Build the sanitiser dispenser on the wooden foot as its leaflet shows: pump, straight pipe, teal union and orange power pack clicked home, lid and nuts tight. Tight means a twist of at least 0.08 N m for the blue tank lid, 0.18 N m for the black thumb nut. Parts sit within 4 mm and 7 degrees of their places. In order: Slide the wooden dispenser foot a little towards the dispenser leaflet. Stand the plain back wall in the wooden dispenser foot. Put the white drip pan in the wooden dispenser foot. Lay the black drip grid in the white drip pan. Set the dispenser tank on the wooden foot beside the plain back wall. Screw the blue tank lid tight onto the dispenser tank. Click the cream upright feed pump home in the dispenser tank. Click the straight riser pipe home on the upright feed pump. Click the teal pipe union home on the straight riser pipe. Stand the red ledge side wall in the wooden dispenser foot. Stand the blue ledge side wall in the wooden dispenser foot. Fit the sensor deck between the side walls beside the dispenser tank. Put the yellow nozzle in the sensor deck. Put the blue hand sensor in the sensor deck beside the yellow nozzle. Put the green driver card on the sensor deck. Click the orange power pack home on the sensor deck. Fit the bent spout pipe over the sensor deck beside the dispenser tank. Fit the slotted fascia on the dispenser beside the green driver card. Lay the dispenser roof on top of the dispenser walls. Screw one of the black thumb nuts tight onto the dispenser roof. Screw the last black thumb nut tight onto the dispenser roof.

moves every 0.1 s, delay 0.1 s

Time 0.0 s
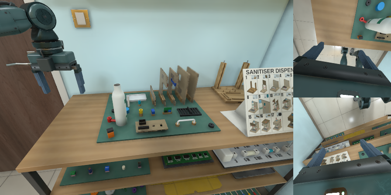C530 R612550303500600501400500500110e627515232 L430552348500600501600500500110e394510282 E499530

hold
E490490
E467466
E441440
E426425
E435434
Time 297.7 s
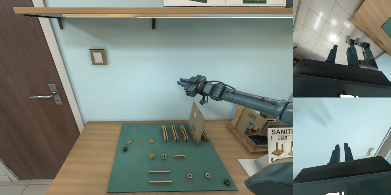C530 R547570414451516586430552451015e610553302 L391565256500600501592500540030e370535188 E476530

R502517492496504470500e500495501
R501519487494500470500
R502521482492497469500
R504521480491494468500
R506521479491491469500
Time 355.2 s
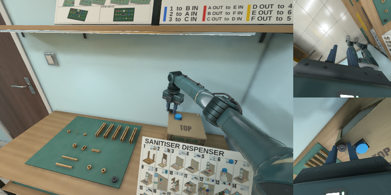C530 R537615403499600501575501434032e558561330 L391565256500600501592500540030e370535188 E476530

hold
hold
R500500500
R500500500500504500500
R500500500500522500500
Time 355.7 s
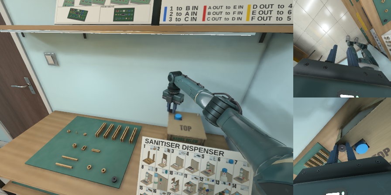C530 R537615403499600501573501432024e558561330 L391565256500600501592500540030e370535188 E476530

R500500500500541500500
R500500500500550500500
R500500500500552500500
R500500500500552500500
R500500500500552500500
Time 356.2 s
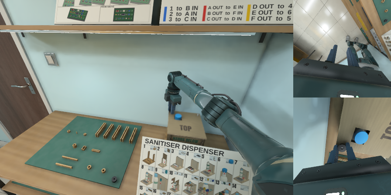C530 R537615403500600501505501400024e557562330 L391565256500600501592500540030e370535188 E476530

R500500500500552500500
R500500500500552500500
R500500500500552500500e500499499
R500499500500552500500
R500499500500552500500
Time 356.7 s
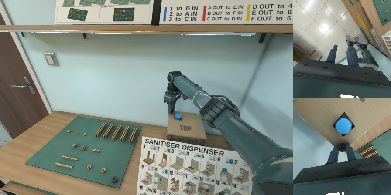C530 R537615403500600500415500447024e556562330 L391565256500600501592500540030e370535188 E476530

R500499500501552500500
R500499500501552500500
R500499500500552500500
R500499500500552500500
R500499500500553500500
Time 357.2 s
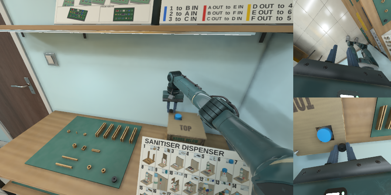C530 R537615403500600500405500531024e554563330 L391565256499600501592500540030e370535188 E476530

R499499500500552500500
R499499500501551500500
R499499500501552500500e502501500
R499499500500552500500
R499499500500553501500
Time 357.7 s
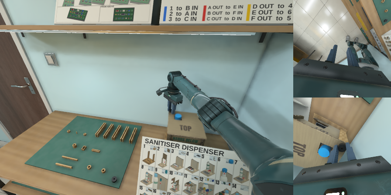C530 R537615403500600500481500598024e554564330 L391565256499600501592500540030e370535188 E476530

R499499500501552501500
R499499500501552500500
R499499500500552500500
R499499500501552500500
R499499500501549500500
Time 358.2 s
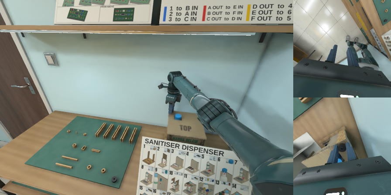C530 R537615403500600500563500578024e553565330 L391565256499600501592500540030e370535188 E476530

R499499500500531500500
hold
hold
hold
R500499500501479500510
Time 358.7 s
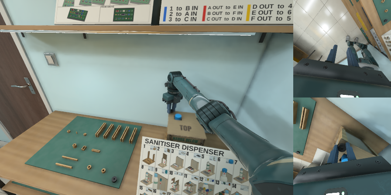C530 R537615403499600500587500550024e553566329 L391565256499600501592500540030e370535188 E476530

R500499500501457501508
R500500500500448500500e504495501
R501500500500449500500
R501500500500448500500
R500500500500448500500
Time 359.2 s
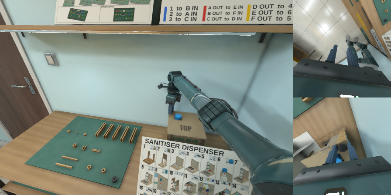C530 R537615403499600500526500597032e555565330 L391565256500600501592500540030e370535188 E476530

R500500500500448500500
R500500500500449500500
R500500500500448500500
R500500500500448500500
R501500500500449500500
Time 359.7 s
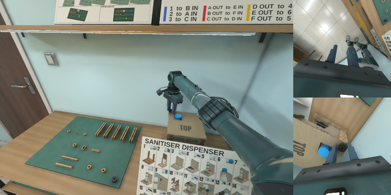C530 R537615403499600500435499576032e554563330 L391565256500600501592500540030e370535188 E476530

R500500500500448500500
R500500499499448500500
R500500500499449500500
R500500500500448500500
R500500500500449500500
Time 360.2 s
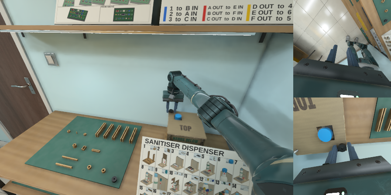C530 R537615403500600499401499490032e554562330 L391565256500600501592500540030e370535188 E476530

R501500500500449500500e504497500
R500500500500448501500
R500500500500449500500
R500500500500448500500
R500500500500448500500
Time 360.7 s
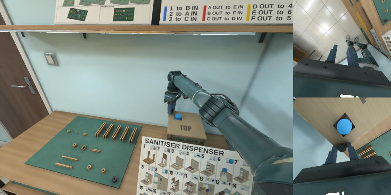C530 R537615403500600499451500413032e555561330 L391565256500600501592500540030e370535188 E476530

R500500500500448500500
R500500500500448500500
R500500500500448501500
R500500500500448501500
R500500500500452500500
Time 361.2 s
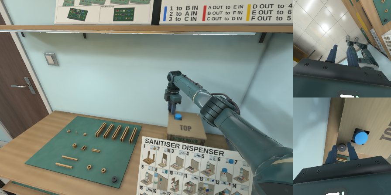C530 R537614403500600500553500415032e557561330 L391565256500600501592500540030e370535188 E476530

R500500500500470500500
hold
hold
R501500500500500500468
hold
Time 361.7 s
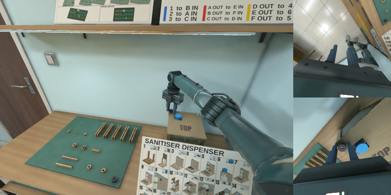C530 R537614403500600500574500433028e557561330 L391565256500600501592500540030e370535188 E476530

hold
hold
R500500500500504500500
R500500500500522500500
R500500500500541499500e499498500
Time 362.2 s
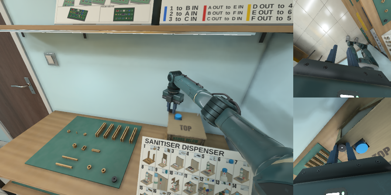C530 R537614403500600500570501429025e557561330 L391565256500600501592500540030e370535188 E476530

R500500500500551499500
R500500500500552500500
R500500500500551500500
R500500500500552500500
R500500500499552500500
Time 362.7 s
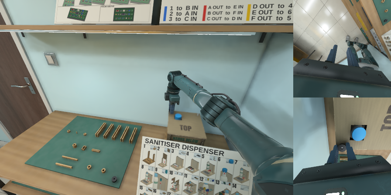C530 R537614403500600500485500401025e556562330 L391565256500600501592500540030e370535188 E476530

R500500500499552500500
R500500499499552500500
R500500499499552500500
R500500500499552500500
R500500500499551500500
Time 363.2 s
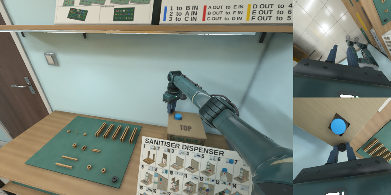C530 R537615403500600500406500465025e554562330 L391565256499600501592500540030e370535188 E476530

R500500500500552500500e501498501
R500500500500552500500
R500500500500553500500
R500500500500552500500
R500500500500552500500
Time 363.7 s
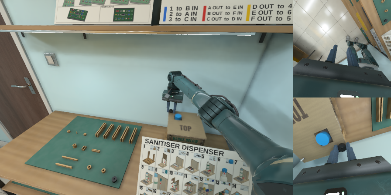C530 R537615403499600499413499550025e554563330 L391565256500600501592500540030e370535188 E476530

R500500500500552500500
R500500500500552500500
R500500500500551500500
R500500500500552500500
R500500500500552500500
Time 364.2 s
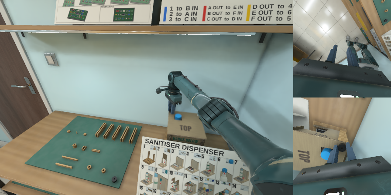C530 R537615403499600500491500600025e554565330 L391565256500600501592500540030e370535188 E476530

R500500500500553500500
R500500500499552500500
R500499500499552500500e499498500
R500499500500548500500
R500499500500530500500
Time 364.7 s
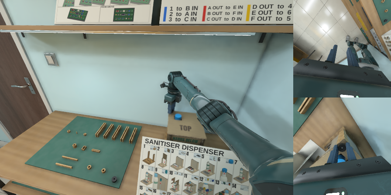C530 R537615403499600501577500564025e554566329 L391565256500600501592500540030e370535188 E476530

R500499500500511500500
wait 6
R500498500
hold
hold
R500498500500479500510
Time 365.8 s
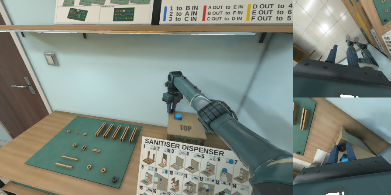C530 R537615403499600501587500549025e554566329 L391565256500600501592500540030e370535188 E476530

R500498500500457500507
R500499500500448500500
R500501500500449499500
R500501500500449499500
R500501499500448500500
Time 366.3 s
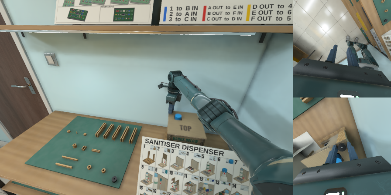C530 R537614403500600501517499599032e554565330 L391565256500600501592500540030e370535188 E476530

R500500499500448500500
R500500500500447500500
R500500501500448500500
R500500500500448499500e503496500
R500500500500448500500
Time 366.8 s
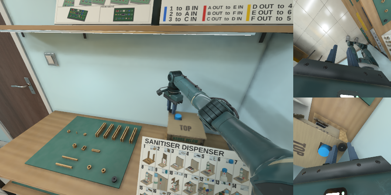C530 R537614403499600501436499576032e555564330 L391565256500600501592500540030e370535188 E476530

R500500500500448500500
R500501500500448500500
R500500500500448500500
R500500500500448500500
R500500500501448500500
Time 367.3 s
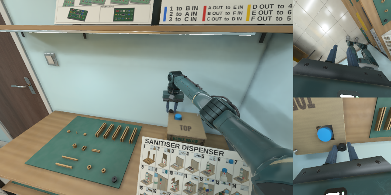C530 R537614403499600501401499490032e556563330 L391565256500600501592500540030e370535188 E476530

R500500500501448500500
R500500500500448499500
R500500500500447499500
R499500500500448500500e503496499
R500500500500448500500
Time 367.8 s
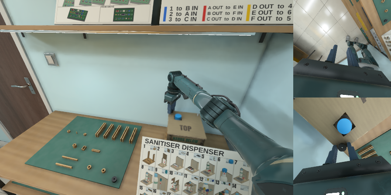C530 R537615403499600501452500412032e557562330 L391565256500600501592500540030e370535188 E476530

R501499500500448500500
R500500500500448500500
R500500500501448500500
R500500500501449500500
R501500500500452499500
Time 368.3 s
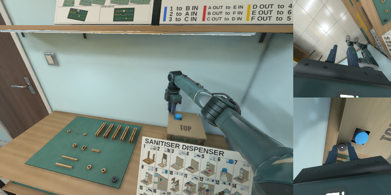C530 R537614403499600501545501411032e558561330 L391565256500600501592500540030e370535188 E476530

R500500500500469500500
R499500500500488500500
hold
R500500500500500500468
hold
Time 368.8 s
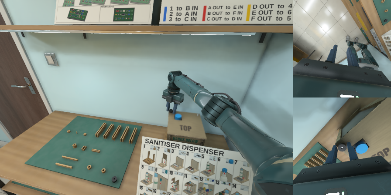C530 R537614403499600501575501434031e557561330 L391565256500600501592500540030e370535188 E476530

hold
hold
R500500500500504500500
R500500500500523500500
R500500500500544500500
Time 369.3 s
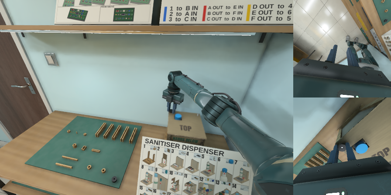C530 R537614403499600501570501429023e557561330 L391565256500600501592500540030e370535188 E476530

R500500500500554500500
R500500500500556500500e501499500
R500500500500557500500
R500500500500556501500
R500500500500556501500
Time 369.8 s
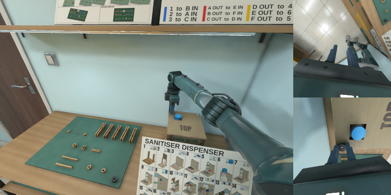C530 R537615403499600501469501405023e557562330 L391565256500600501592500540030e370535188 E476530

R500500500500556501500
R500500500499556501500
R500500500499556501500
R500500500500556501500
R500500500500557501500
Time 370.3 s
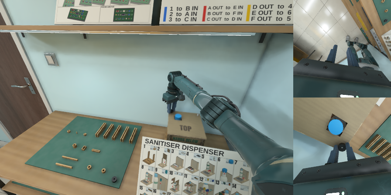C530 R537615403500600501402500479023e556563330 L391565256500600501592500540030e370535188 E476530

R500500500500556501500
R500500500500555501500e500499501
R500500500500556501500
R500499500500557501500
R500499500500556501500
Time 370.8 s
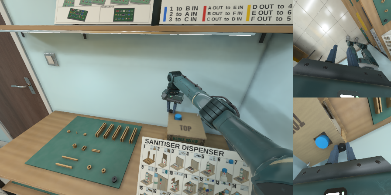C530 R537615403500600500425500566023e555564330 L391565256500600501592500540030e370535188 E476530

R500499500500557501500
R500499500500556501500
R500499500500552500500
R500499500500533500500
R500499500500512500500
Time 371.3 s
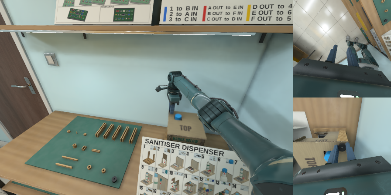C530 R537615403499600500513500599023e554565330 L391565256500600501592500540030e370535188 E476530

hold
hold
R500499500500479500510
R500499500500457500509
R500500500500449500500
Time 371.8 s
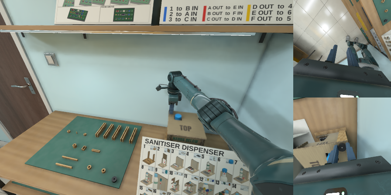C530 R537615403499600500497500600033e554564330 L391565256500600501592500540030e370535188 E476530

R500501500500449500500
R500500500500449500500
R500500500500453500500e504497500
R500500500500471500500
R500500500500490500500
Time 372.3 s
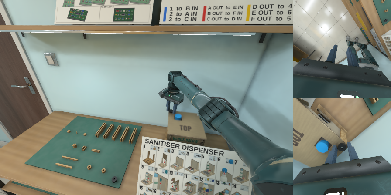C530 R537614403499600500420499560032e555563330 L391565256500600501592500540030e370535188 E476530

hold
R500500500500500500468
hold
hold
hold
hold
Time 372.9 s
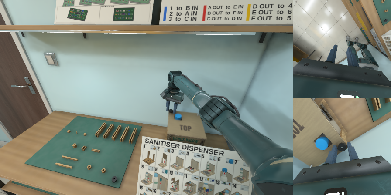C530 R537614403499600500418499557026e555563330 L391565256500600501592500540030e370535188 E476530

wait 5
R499501500
hold
hold
R499501500500514501500
R499501500500529501500
R499501500500534501500
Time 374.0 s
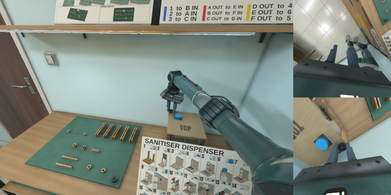C530 R537614403500600500431499573025e555563330 L391565256499600501592500540030e370535188 E476530

R499501500500534501500
R499501500500531501500
R499501500500527501500
R499501500500525501500
R499501500501524500500
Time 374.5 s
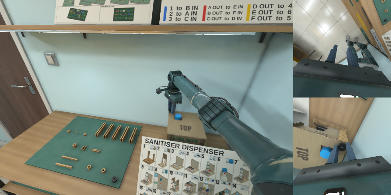C530 R537614403499600500480500598025e554564330 L391565256500600501592500540030e370535188 E476530

R499501500501524500500
R499501500500525501500
R499501500500525501500
R499501500500523500500
R500500500500493500500
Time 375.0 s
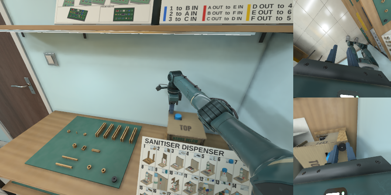C530 R537614403499600501520500598025e554565330 L391565256499600501592500540030e370535188 E476530

hold
hold
hold
hold
R500500500500504500500
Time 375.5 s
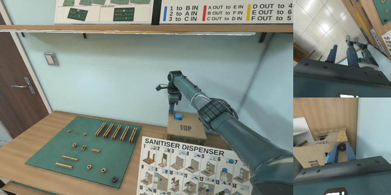C530 R537614403499600501511500599024e554565330 L391565256500600501592500540030e370535188 E476530

R500500500500509500500
R500500500500512500500
R500500500500512500500
R500500500500512500500
R501500500500512500500
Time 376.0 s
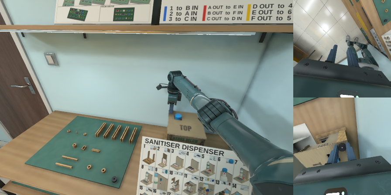C530 R537614403499600501529500596024e554565330 L391565256500600501592500540030e370535188 E476530

R501500500500508500500
hold
hold
R500500500500504500500
R500500500500508500500
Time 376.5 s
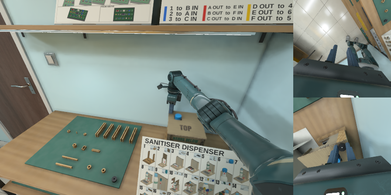C530 R537614403499600500537500593023e554565330 L391565256500600501592500540030e370535188 E476530

R500500500500509500500
R500500500500509500500
R500500500500506500500
R500500500500503500500
hold
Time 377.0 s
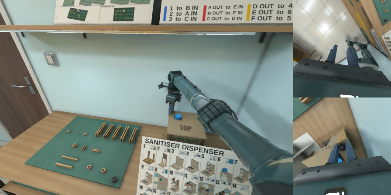C530 R537614403499600500547500588023e554565330 L391565256500600501592500540030e370535188 E476530

hold
R500500500500501500511
hold
hold
hold
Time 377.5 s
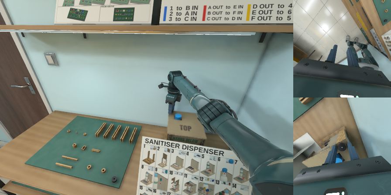C530 R537614403499600500548500588034e554565330 L391565256500600501592500540030e370535188 E476530

R500493500
R500481500
R494473495500497500500
R482473484500491500500
R471480474500486500505
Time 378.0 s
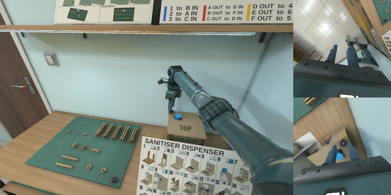C530 R534605400499600501543500590034e555565329 L391565256500600501592500540030e370535188 E476530

R465491468500483500500e508518494
R463499466499482500500
R462502464499481500500e502514495
R461502464500481500500e504507498
R461502464500481500500e504498501
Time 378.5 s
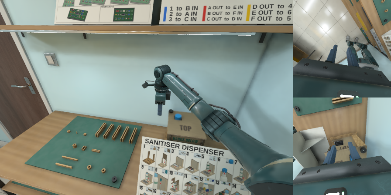C530 R512602380500600502507498600039e558573327 L391565256500600501592500540030e370535188 E476530

R460502464499481500500e502491503
R461501464499481500500e498489504
R461501465499481501500e495487505
R461501465499481501500e490488505
R462501465499481500500e485490504
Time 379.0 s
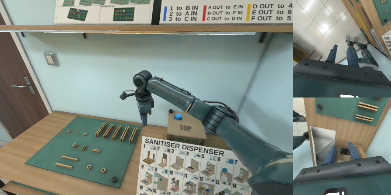C530 R493603364500600501475499597039e557568329 L391565256500600501592500540030e370535188 E476530

R461501465499481500500e480492503
R461502465500481500500e476498501
R462504465500481500500e473502499
R462511465500481500500e472505497
R464520468500483501500
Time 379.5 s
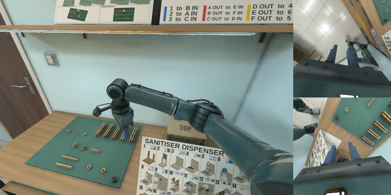C530 R472606345500600501443499582039e543567329 L391565256499600501592500540030e370535188 E476530

R470532473499485500500
R478542479499489500500
R486549487500493500500
R493551494
R497553498500499501500
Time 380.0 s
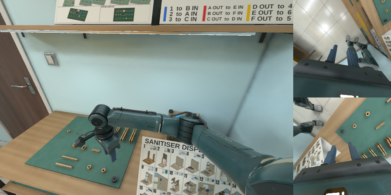C530 R461628335501600501429500571039e535577324 L391565256499600501592500540030e370535188 E476530

R499554499500499501500
R500554499
R500552500
R501544500
R500528500
